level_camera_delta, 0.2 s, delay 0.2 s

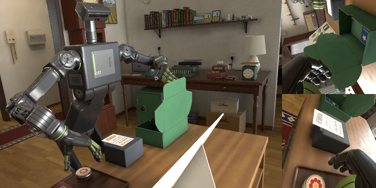R -240 420 737, 1 100 1, 84 -1 54, 93, tips 15 -7 125, 21 101 125, 4 101 125, -13 100 121, -28 99 105. L 171 272 1235, 70 48 -53, 60 0 80, 57, tips 15 -10 124, 21 -83 125, 4 -82 125, -12 -83 122, -27 -85 109. Base. Camera 490, -2 25 97, 100 7 0

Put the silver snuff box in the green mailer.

R499540508500500500461t500519500i500478500m500478500r500477500l500480504 L500500500500500500499t500500500i500500500m500500500r500500500l500501500 B500500500
